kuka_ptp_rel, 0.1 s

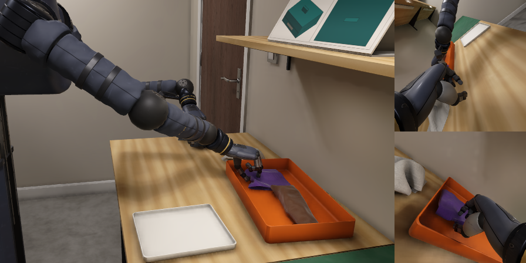R joints 55 14 -89 60 0 -51 92, 687 -73 28, 31 -3 -95, 95 -8 31, 12, tips 15 28 124, 15 66 125, 7 44 74, -10 41 66, -21 39 59. L joints 28 27 -25 80 79 -77 -69, 526 144 85, 2 -20 -98, -11 97 -20, 10, tips 15 -29 124, 15 -65 125, 6 -44 74, -10 -40 66, -22 -39 60. Torso joints 794. Base. Camera 265 -1173 520, 20 94 -28, 98 -20 2

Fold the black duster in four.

R: PTP_REL {A1 0.00, A2 0.03, A3 0.02, A4 0.20, A5 0.01, A6 -0.17, A7 -0.03}
R: GRIP(11.9)
L: GRIP(9.7)
